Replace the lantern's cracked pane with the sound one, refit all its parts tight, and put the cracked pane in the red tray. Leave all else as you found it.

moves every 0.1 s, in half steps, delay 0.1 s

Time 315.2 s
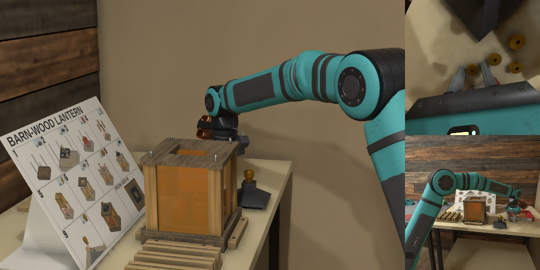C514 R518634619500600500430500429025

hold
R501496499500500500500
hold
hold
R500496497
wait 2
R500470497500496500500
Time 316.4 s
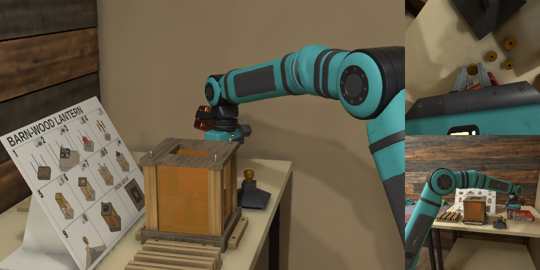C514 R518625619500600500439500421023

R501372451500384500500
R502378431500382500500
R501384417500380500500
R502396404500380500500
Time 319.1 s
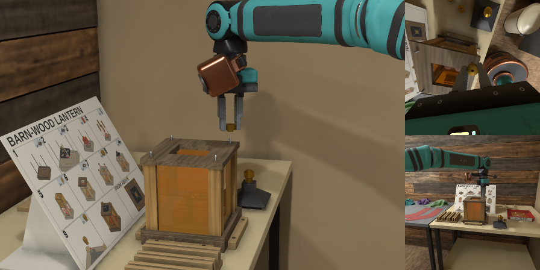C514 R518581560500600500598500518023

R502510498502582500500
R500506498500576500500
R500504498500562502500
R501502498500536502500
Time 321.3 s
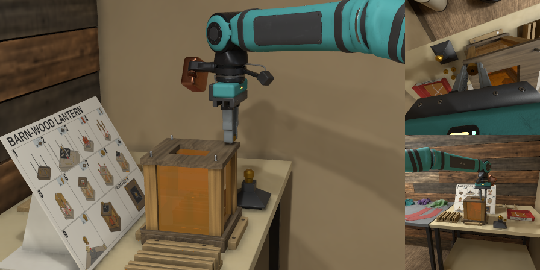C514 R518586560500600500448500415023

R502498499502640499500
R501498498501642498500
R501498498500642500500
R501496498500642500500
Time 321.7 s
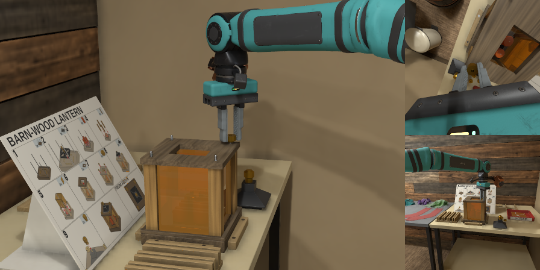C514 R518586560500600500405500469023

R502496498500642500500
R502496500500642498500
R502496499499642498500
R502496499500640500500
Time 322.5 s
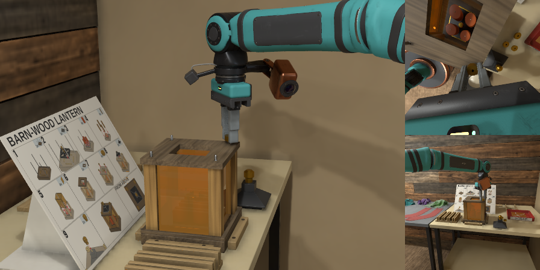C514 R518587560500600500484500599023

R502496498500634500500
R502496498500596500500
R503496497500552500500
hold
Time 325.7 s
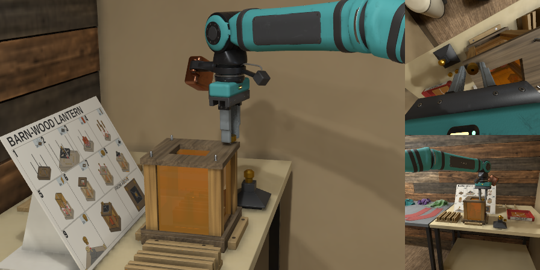C514 R518586560501600500463500407033

R502496498500358500500
R502498498500358500500
R500498498500358500500
R501498498498358499500
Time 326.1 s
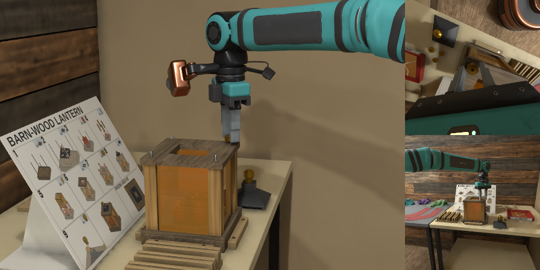C514 R518586560500600501552500414033

R500496497498358499500
R500496497500356500500
R501496497498362501500
R501498497498394501500
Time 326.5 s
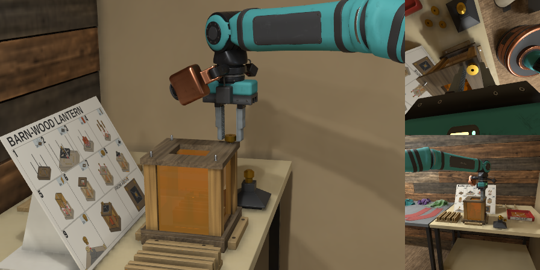C514 R518586560500600500598500480033

R502498498500434500480
R500498498500478500500
R503496496500516498500
R501496496500564500500
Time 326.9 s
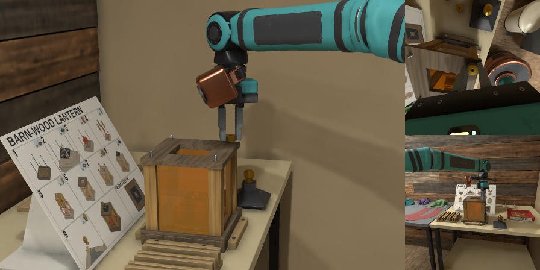C514 R518586560500600500599500517023

R503496496500604500500
R502496496500630500500
R502496496500640500500
R501496497500644500500
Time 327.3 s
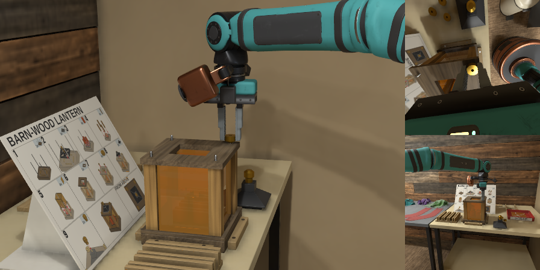C514 R518586560500600500596500471023

R501496497500644500500
R500496497500644500500
R500496497500644500500
R501496498500644500500
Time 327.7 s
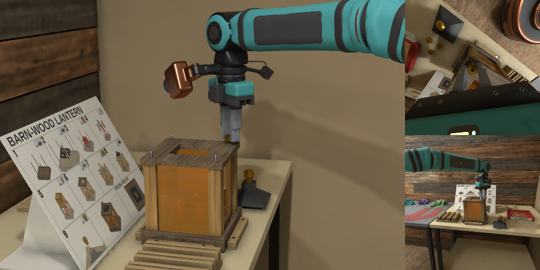C514 R518586560500600500543500410023

R500496498500644500500
R500496498500644500500
R500498498500644500500
R499498498500644500500
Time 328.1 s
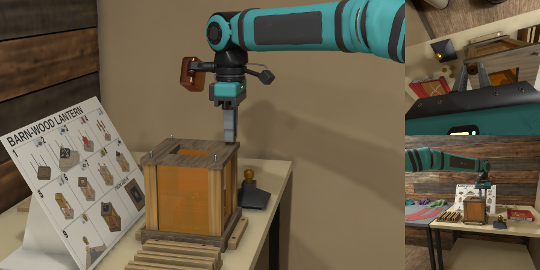C514 R518586560500600500453500412023

R501498497500644500500
R501498499500644500500
R501498498500644500500
R501498498500644500500
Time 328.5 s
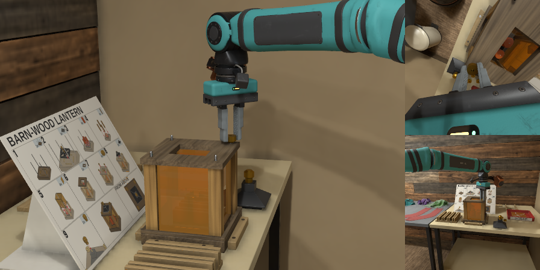C514 R518586560500600500403500475023

R500498498500644500500
R502498500500642500500
R502498499500642500500
R502498499500644500500
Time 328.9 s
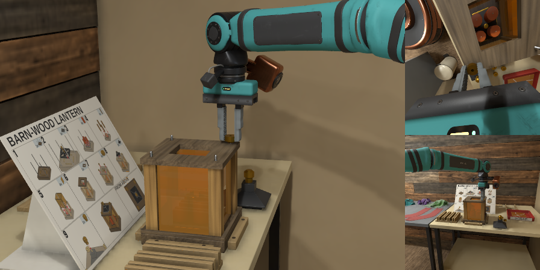C514 R518586560500600500411500546023

R502498499500644500500
R501498498500644500500
R503498499500644500500
R502498499500644500500
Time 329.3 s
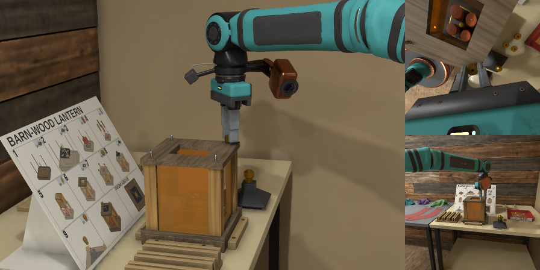C514 R518586560500600500483500599023

R502498498500636500500
R504498497500598500500
R503498497500554500500
hold
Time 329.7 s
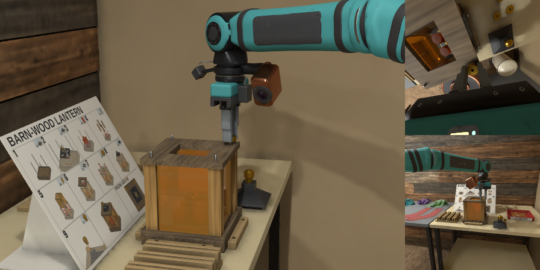C514 R518586560500600500551500586023

hold
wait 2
R501498497500500500500
hold
hold
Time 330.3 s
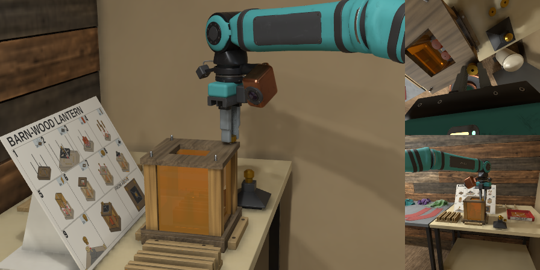C514 R518586560500600500555500583023

hold
R502498496500492500510
R503498498500478500500
R503498498500440500500
R502496499500402500500
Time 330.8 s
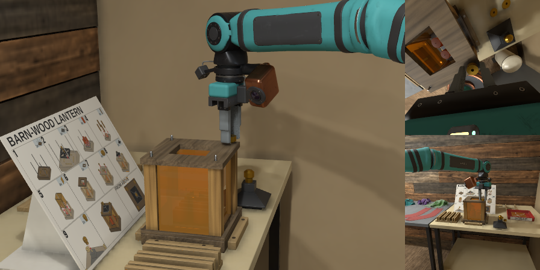C514 R518586560500600500550500587033

R501496497500372500500
R501496497500360500500
R501498496500358500500
R500498496502358500500
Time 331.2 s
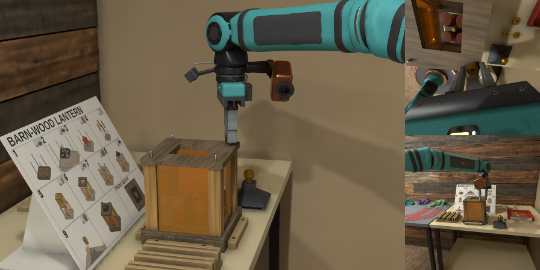C514 R518586560500600499481501598033

R501498496502358501500
R501496498502356501500
R501496498500356500500
R500496497500356500500
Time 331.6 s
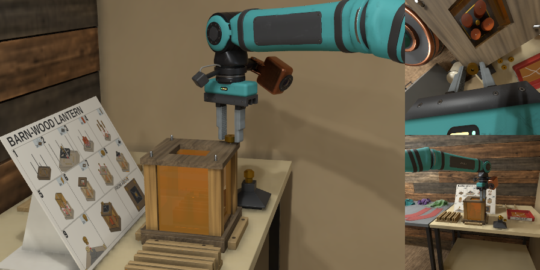C514 R518586560500600500415500553033

R501498497500358500500
R501498496500358502500
R502498498502358502500
R500496498502358502500
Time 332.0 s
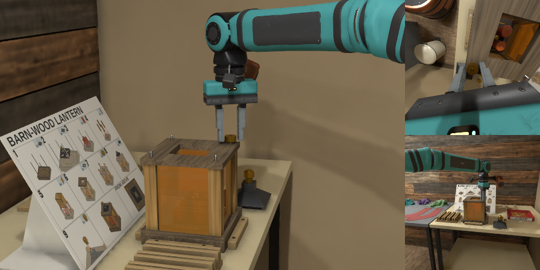C514 R518586560500600499407500464033

R501496498502358501500
R501496498500358500500
R501498496500356500500
R501498497500356500500
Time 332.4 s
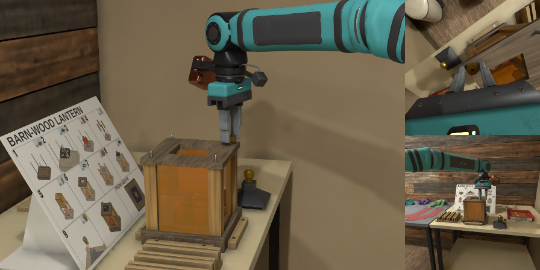C514 R518586560501600500463500407033

R501498497500356500500
R502496498500358500500
R502496498498358500500
R501496498498358499500
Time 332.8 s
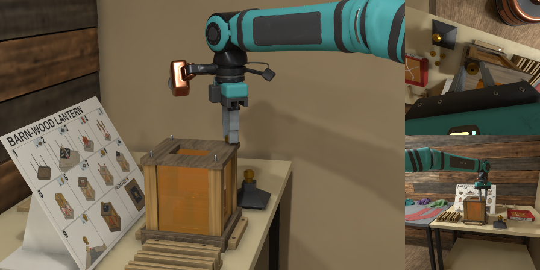C514 R518586560501600501543500410033

R501498498497358501500
R500498497499358502500
R502498496500356500500
R501496497500362500500
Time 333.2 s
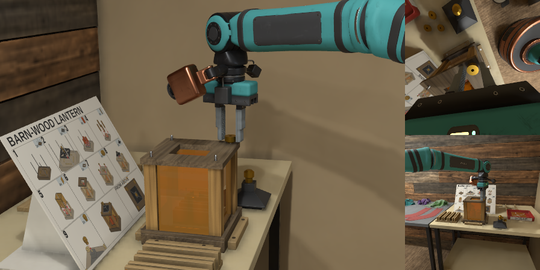C514 R518586560500600500592500460033

R501496497500394500500
R502498498500434500480
R502498498500478500500
R501498496500516498500
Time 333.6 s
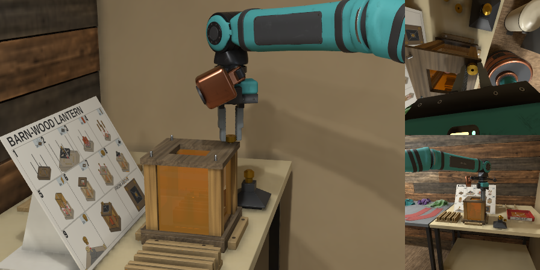C514 R518586560500600500598500518023

R501498496500564498500
R501498496500604500500
R502498498500630500500
R502498498500640500500
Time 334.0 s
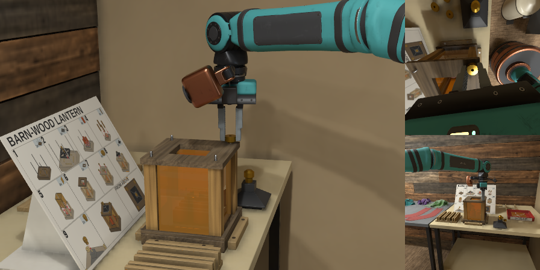C514 R518586560500600500598500480023

R501498498500642500500
R501498497500644500500
R500498497500644500500
R500498497500644500500
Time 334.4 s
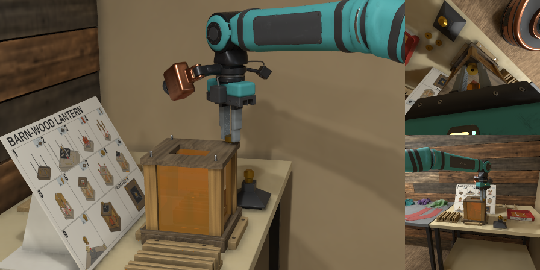C514 R518586560500600500552500415023

R501498498500644500500
R500498498500644500500
R500498498500644500500
R500498498500644500500
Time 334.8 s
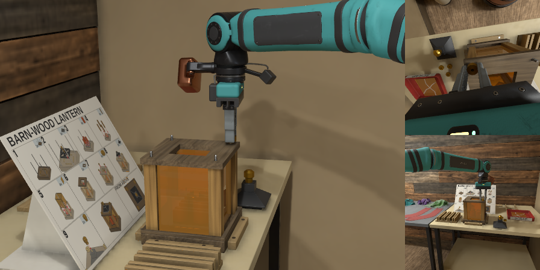C514 R518586560500600500472500404023

R501498497502644499500
R501498497502644499500
R501498499500644500500
R501498498500644500500
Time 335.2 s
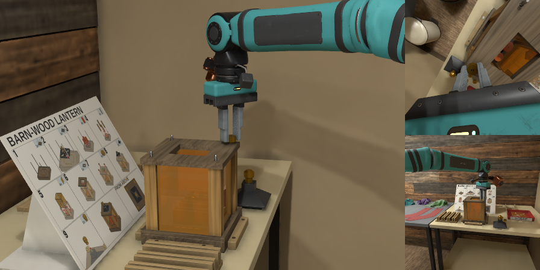C514 R518586560500600500410500456023

R501498498500644500500
R500498498500642500500
R502498498500642500500
R501498498500644500500
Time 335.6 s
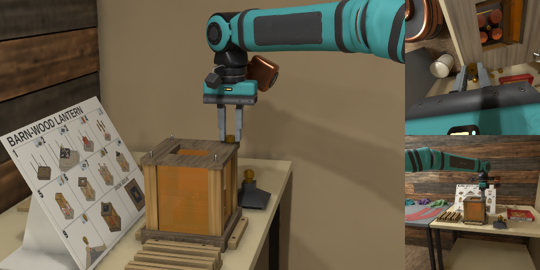C514 R518586560500600500411500545023

R502498499500644500500
R502498499500644500500
R501498498500644500500
R501498498500644500500
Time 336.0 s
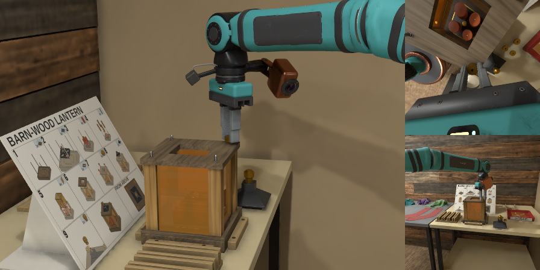C514 R518586560500600500473500596023

R502498499500644500500
R502498498500636500500
R502498498500598500500
hold
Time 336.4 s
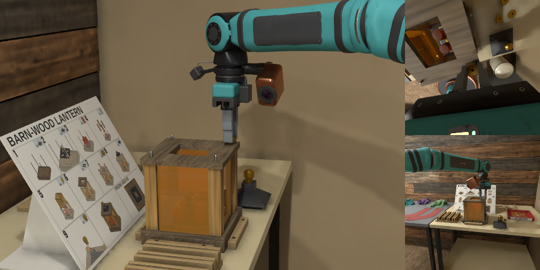C514 R518586560500600500547500588023

R501498497500518500500
hold
hold
hold
R502498496500494500510
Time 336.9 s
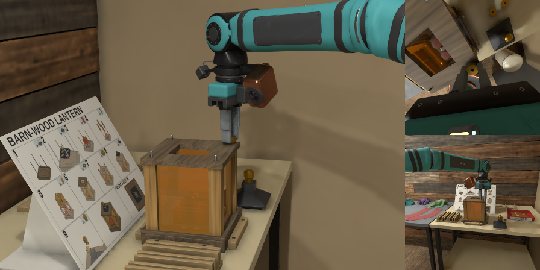C514 R518586560500600500554500584023

R502498496500480500500
R501498497500442500500
R501498497500402500500
R501498497500374500500
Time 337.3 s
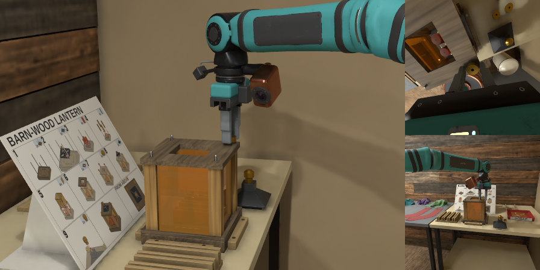C514 R518587560500600500538500592033

R501498497500362500500
R502498498500358500500
R500498498500356500500
R501498498500356500500
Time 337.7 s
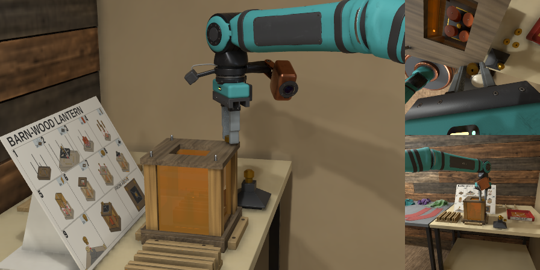C514 R518587560500600499462501592033

R501496498502358501500
R503496497502358501500
R502496496501358502500
R501498497500356500500
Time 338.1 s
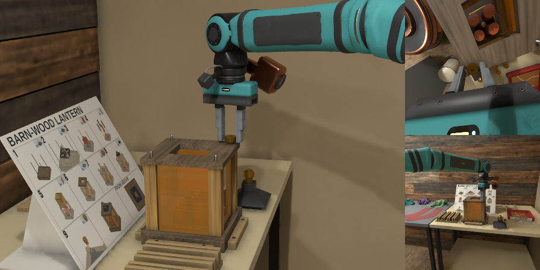C514 R518587560500600499406500535033

R500498498500356500500
R500498498502358500500
R503496496502358502500
R502496496501358503500
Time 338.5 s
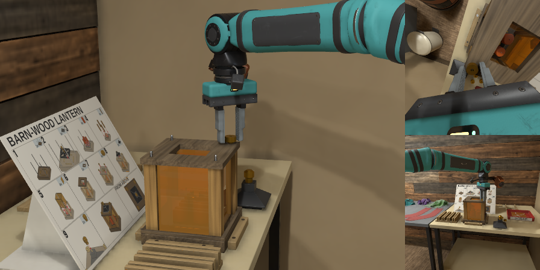C514 R518587560501600500416500446033

R502498497499358502500
R501498499500358500500
R501498497500358500500
R501496497501356502500
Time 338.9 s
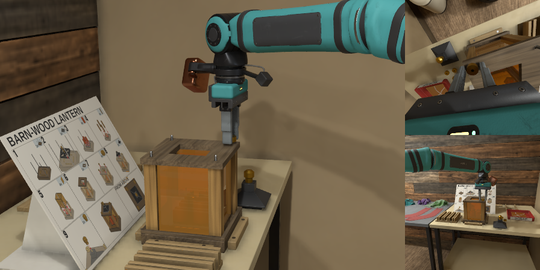C514 R518587560501600500482500402033

R502498498500356502500
R502498498500356500500
R500498498500358500500
R499498497498358499500
